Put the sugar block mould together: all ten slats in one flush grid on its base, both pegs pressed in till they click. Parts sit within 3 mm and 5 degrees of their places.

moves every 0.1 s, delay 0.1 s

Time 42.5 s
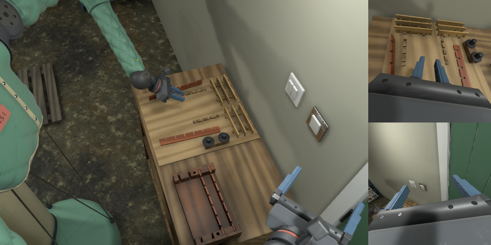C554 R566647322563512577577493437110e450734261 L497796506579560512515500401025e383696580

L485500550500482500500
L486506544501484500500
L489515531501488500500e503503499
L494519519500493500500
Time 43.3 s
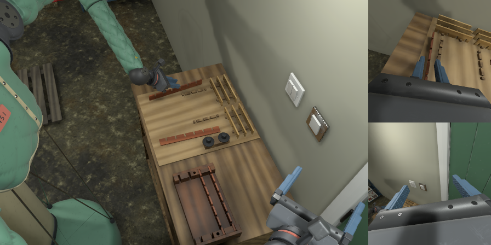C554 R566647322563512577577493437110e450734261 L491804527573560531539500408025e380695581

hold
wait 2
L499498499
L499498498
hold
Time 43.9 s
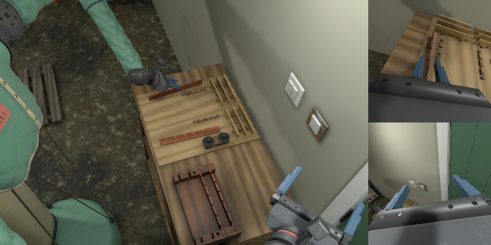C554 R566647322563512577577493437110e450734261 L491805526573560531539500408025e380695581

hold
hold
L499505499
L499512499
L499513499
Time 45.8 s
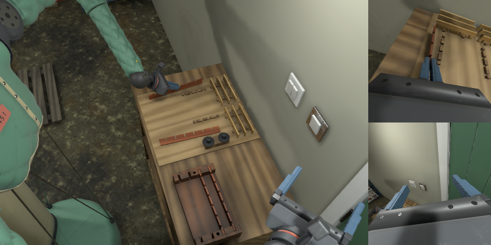C554 R566647322563512577577493437110e450734261 L491808526573560531539500408004e381697580

L503454484501505500500
L507460467500510500500
L509474453500514500500
L511487446500517500500
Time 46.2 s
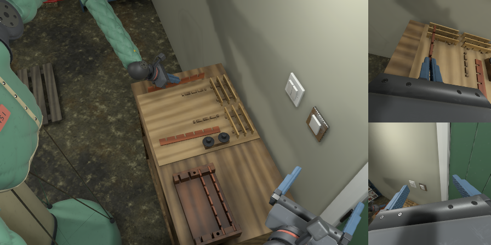C554 R566647322563512577577493437110e450734261 L493791519575561526532500405004e379689583

L512496442500518500500
L511499443500518500500e523519491
L510499442500519500500e526518490
L510497441500519500500
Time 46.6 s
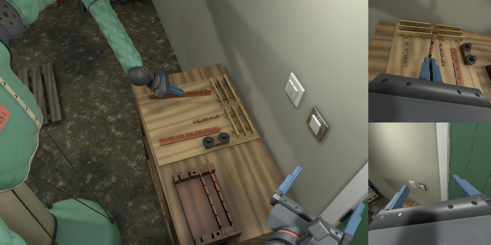C554 R566647322563512577577493437110e450734261 L498788493579561504504501400004e388697579

L510498441499518500500
L509498442499518500500
L509499443500518500500
L509499442500518501500
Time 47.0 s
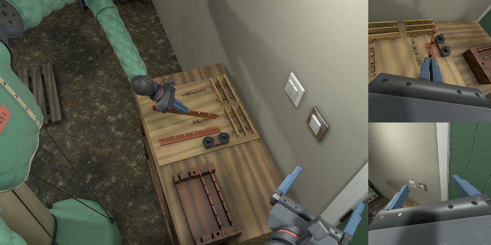C554 R566647322563512577577493437110e450734261 L502788468577561482477500403004e398704574

L510498443500518501500
L509498443500518500500
L508498444500518500500
L507499442500518500500
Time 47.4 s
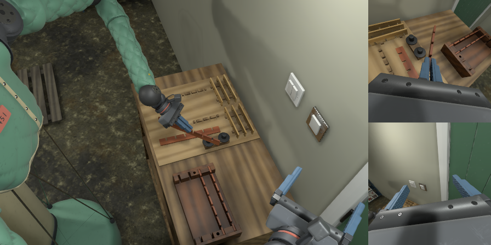C554 R566647322563512577577493437110e450734261 L506788443569561462452500412004e413710566

L507499444500518501500
L507498444500518501500
L508498444501518500500
L508499444501518500500
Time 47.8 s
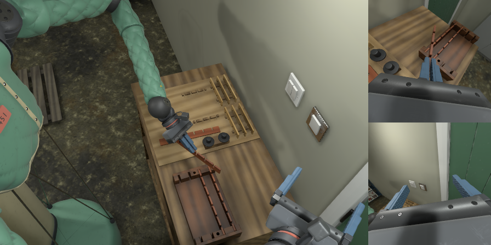C554 R566647322563512577577493437110e450734261 L509788422558562447433500426004e427710558

L507499445500518501500
L507498445500518501500
L506498446501518500500
L506498446501518500500
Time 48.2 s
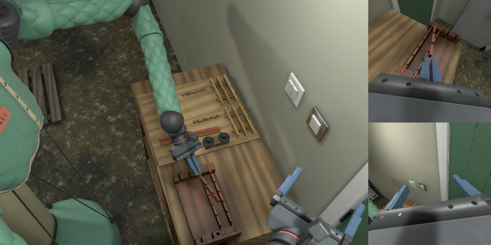C554 R566647322563512577577493437110e450734261 L513788398542562434416500446004e450703543

L505504454500515500500
L504513467500511500500
L501518481500507500500
L499515493
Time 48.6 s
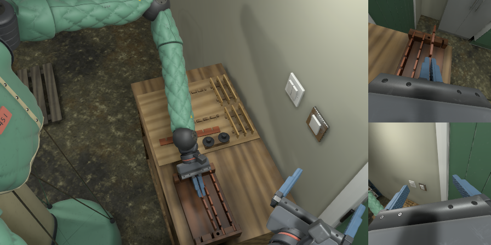C554 R566647321563512577577493437110e450734261 L516792377526563427406500467004e471692521

L498510500
L498504501500500500500
hold
hold
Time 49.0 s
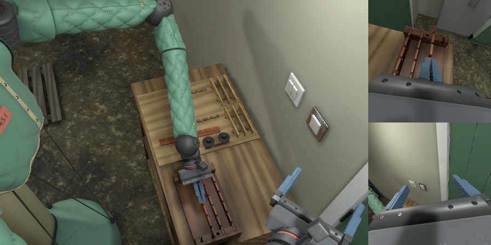C554 R566647322563512577577493437110e450734260 L516796376525563426405500468004e471694520

hold
hold
L498498502
L498498503
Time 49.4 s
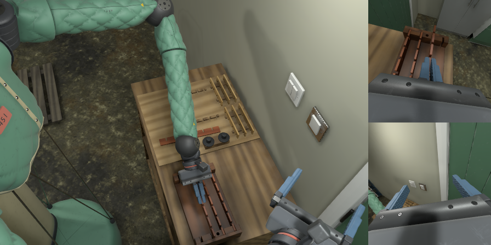C554 R566647321563512577577493437110e450734260 L516796376525563426405500468004e472694519

L498499503
hold
hold
hold
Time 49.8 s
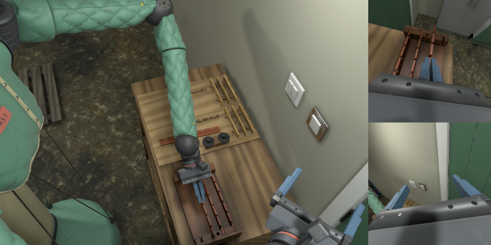C554 R566647321563512577577493437110e450734260 L516796376525563426405500468004e471694520

L498499501
L497500501
L497502501
L498504501
L499505500
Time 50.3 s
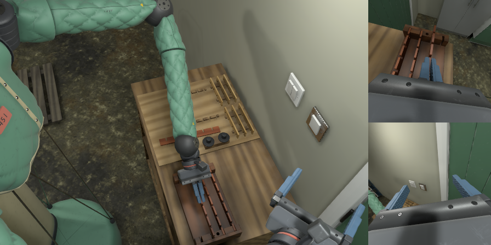C554 R566647321563512577577493437110e450734260 L515797377525563426405500468004e471695520

L499506499
L499506499
L498506500499500500500
L499509501
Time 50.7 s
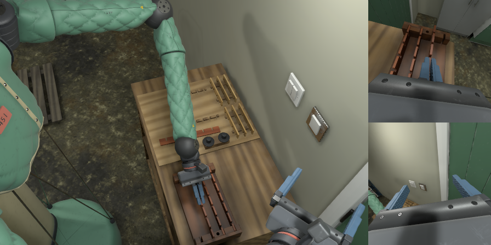C554 R566647321563512577577493437110e450734260 L515800376525563426405500468004e471697519

L498512502498500499500
L498511502498500499500
L498509502498499499500
L499505501
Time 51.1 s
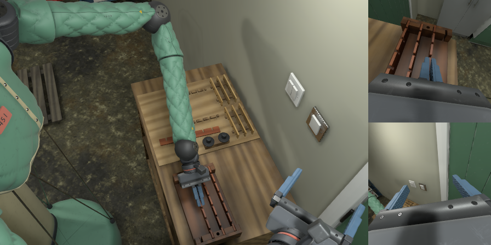C554 R566647321563512577577493437110e450734260 L515805376525561425405500468004e469702519

L498503501
L498500501500500500500
hold
hold
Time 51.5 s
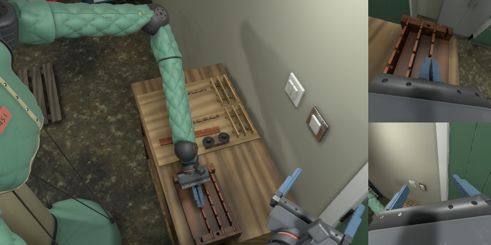C554 R566647321563512577577493437110e450734260 L515806377525560424405500468004e467705520

L499499500500500500516
hold
hold
hold
L499497501
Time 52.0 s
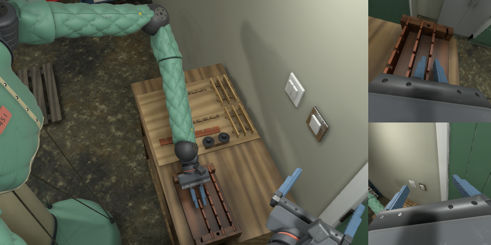C554 R566647321563512577577493437110e450734260 L515807377525560424405500468020e467705520

L498488501
L498478503500499500530
L497472511500494500500
L494471520499489500500e474512529
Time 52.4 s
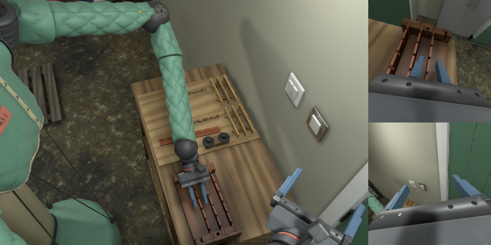C554 R566647321563512577577493437110e450734260 L515802377526560425405500468041e468702521

L492482529499485500500e458532534
L492492535499482500500e451542531
L492499537499480499500e449544526
L492501536499480499500e451539521
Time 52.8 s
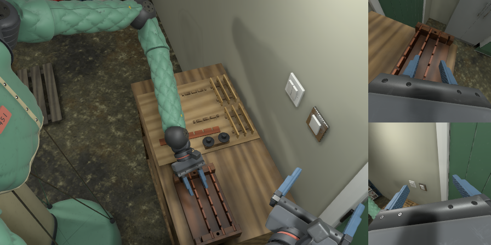C554 R566647321563512577577493437110e450734260 L513794388540560431414500449050e451713536

L493501536499480499500e454533517
L493500536499481499500e458528514
L492501537499481499500
L491500537500481499500
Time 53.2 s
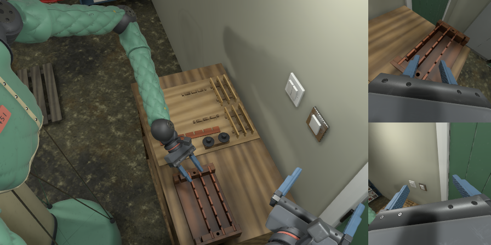C554 R566647321563512577577493437110e450734261 L510795403559559445432500427050e430727545

L490500537500480499500
L491500537499480499500
L491500536499480499500
L491499536500481499500
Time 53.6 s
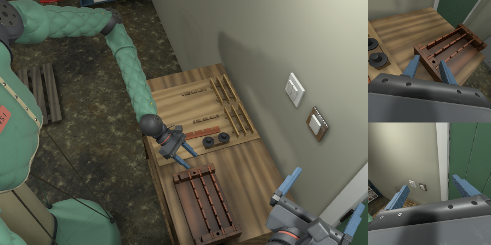C554 R566647322563512577577493437110e450734261 L507795419572558463455499411050e415733551

L491500536500481499500
L490500536500481499500
L489500536500481499500
L490500537501481499500
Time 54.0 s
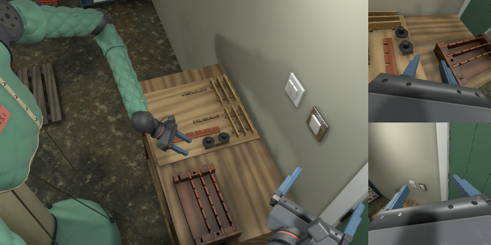C554 R566647322563512577577493437110e450734261 L503795435580557485482499402050e405736554

L489500537500481499500
L489500536500481499500
L489507534500482500500
L490515530501484500500
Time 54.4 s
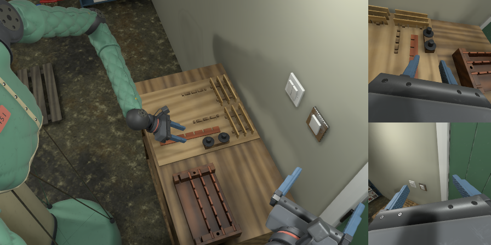C554 R566647322563512577577493437110e450734261 L499796451582556508510499401050e397738556

L494524519501489499500
L497529507
L498525501500499500500
L499516500
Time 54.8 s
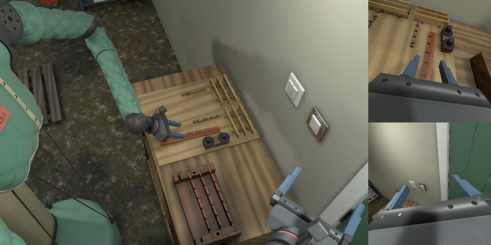C554 R566647322563512577577493437110e450734261 L497807460580556521526499403050e393743553

L499506500
L499501500
hold
hold
hold
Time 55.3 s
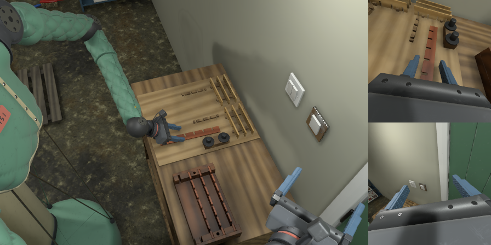C554 R566647322563512577577493437110e450734261 L497810459580556521526499403050e393743553

hold
L500499499
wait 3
L499504500500499501500
L499509499
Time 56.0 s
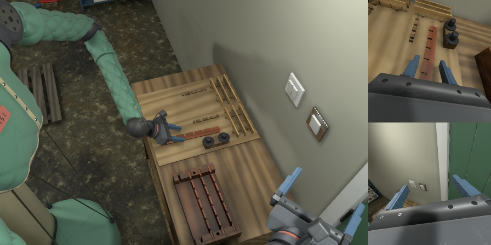C554 R566647322563512577577493437110e450734261 L497810459580556521526499403050e393744553

L499510499
L499509500
L499505500
hold
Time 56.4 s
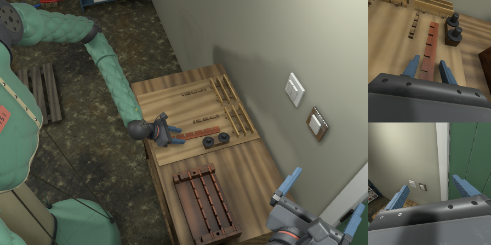C554 R566647322563512577577493437110e450734261 L497814459579557522527500404050e393745551

hold
L499499500500500500460
L499499500500500500460
L499499500500500500460
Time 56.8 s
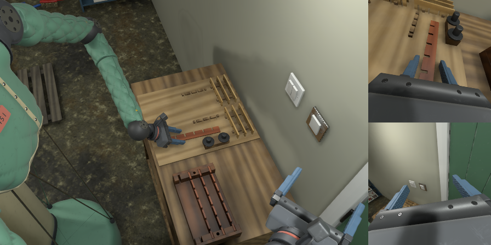C554 R566647322563512577577493437110e450734261 L497815459579557522527500404049e393746551

L499499500500500500469
hold
hold
L499493500
L499483500
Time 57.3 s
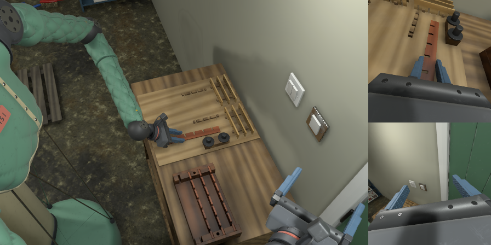C554 R566647322563512577577493437110e450734261 L497814459579557522527500404030e393745551

L498470498
L495458493e510490505
L488461481
L479477467500499500500
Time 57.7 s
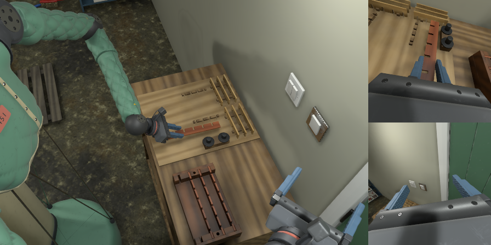C554 R566647322563512577577493437110e450734261 L495800455579557522527500404030e395742553

L473492456501498500500
L471498452
L470499451500499500500
L471499453
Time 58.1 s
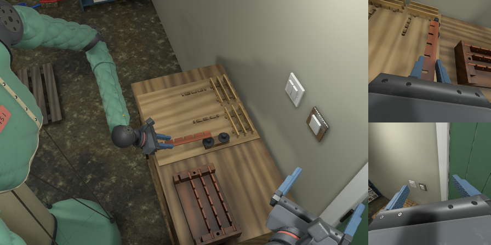C554 R566647321563512577577493437110e450734261 L484798438578557524529500404030e396752544

L471502454500499500500
L472505457500498500500
L477513465
L487525480
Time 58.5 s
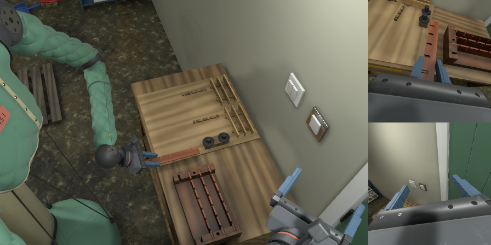C554 R566647321563512577577493437110e450734261 L472800419578557525531500405030e396765528

L494532492e499507489
L497533499
L499525501
L499517501
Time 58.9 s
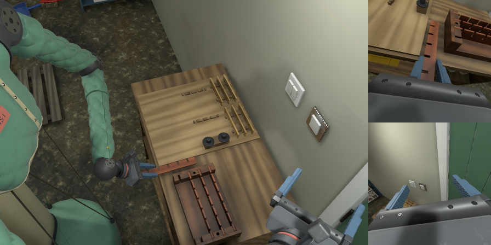C554 R566647321563512577577493437110e450734261 L470814416578557525531500405030e393770522

L499508500
L498503500
hold
hold
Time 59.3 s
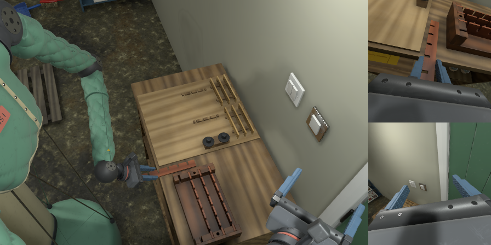C554 R566647321563512577577493437110e450734261 L470817415578557525531500405030e393770522

hold
hold
hold
L499499502
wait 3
L499499501500500500520
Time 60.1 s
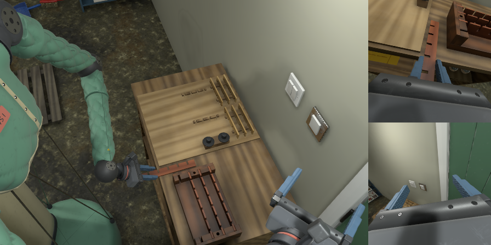C554 R566647321563512577577493437110e450734261 L470817416578558525531500405030e393770522

hold
hold
hold
L499494500
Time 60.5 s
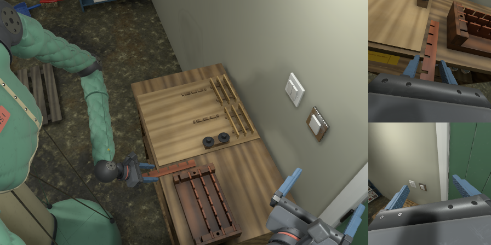C554 R566647321563512577577493437110e450734261 L470817416578558525531500405050e393770522

L499484500
L499470501498500499500
L499457502496500498500
L498461503492500497476
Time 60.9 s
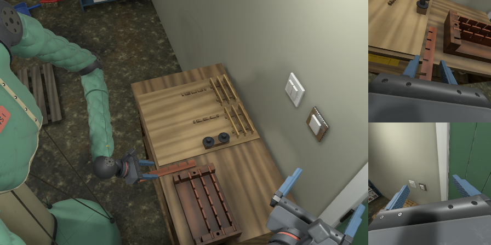C554 R566647321563512577577493437110e450734261 L470805416578557523530497405050e394768524

L496476504487500496500
L495490505483500494500
L495497505482500493500
L495498504482500494500
